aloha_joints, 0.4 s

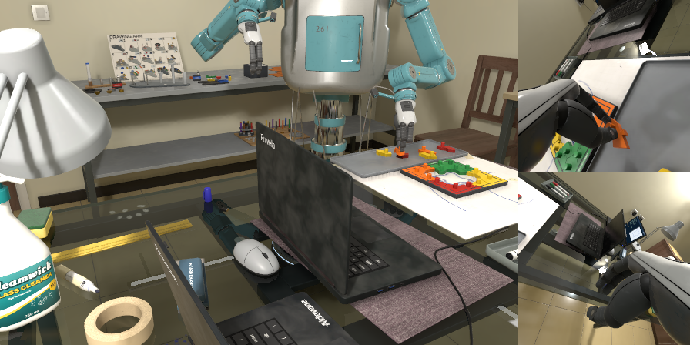R joints 36 46 -24 131 46 -94 33, 439 -230 290, 0 0 -100, 97 26 0, 31, tips 15 24 124, 24 70 125, 6 70 125. L joints 8 29 -30 112 0 -73 48, 427 222 64, -1 1 -100, -99 -15 0, 2, tips 15 -34 125, 16 -57 126, 7 -43 71. Torso joints 364. Base. Camera 1711 6 469, -91 -16 -37, -17 99 -1
[0.145, 0.513, -0.530, 1.961, 0.003, -1.280, 0.830, 0.02, 0.015, -0.034, 0.125, 0.016, -0.057, 0.126, 0.007, -0.043, 0.071, 0.624, 0.807, -0.411, 2.285, 0.796, -1.635, 0.569, 0.33, 0.015, 0.024, 0.124, 0.024, 0.070, 0.125, 0.006, 0.070, 0.125, 0.364, 0.000, 0.000, 0.000]

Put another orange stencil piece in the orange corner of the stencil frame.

[0.374, 0.831, -0.667, 1.727, 0.738, -0.820, 0.143, 0.00, 0.015, -0.037, 0.124, 0.016, -0.054, 0.125, 0.007, -0.043, 0.071, 0.626, 0.807, -0.411, 2.286, 0.798, -1.637, 0.569, 0.33, 0.015, 0.024, 0.124, 0.024, 0.070, 0.125, 0.006, 0.070, 0.125, 0.363, 0.000, 0.000, 0.000]
